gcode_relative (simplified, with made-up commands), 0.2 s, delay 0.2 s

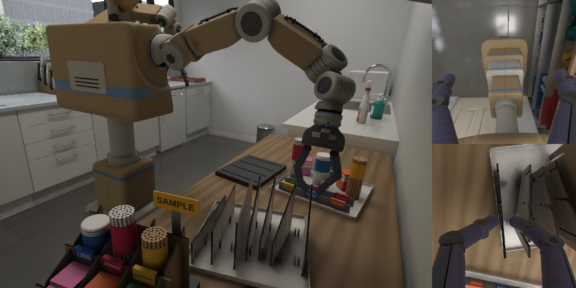R -92 -759 1017, -28 2 -96, -7 100 4, 14, tips 0 -16 146, 0 15 146. L 348 -5 1175, 0 0 -100, 0 -100 0, 126, tips 0 75 146, 0 -74 147. Base. Camera -692 -829 1309, 83 46 -32, 50 -87 3

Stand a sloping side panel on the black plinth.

T1 G91 G1 X-1.3 Y0.1 Z-0.8 A0.2 B0.2 C0.4 S14.0
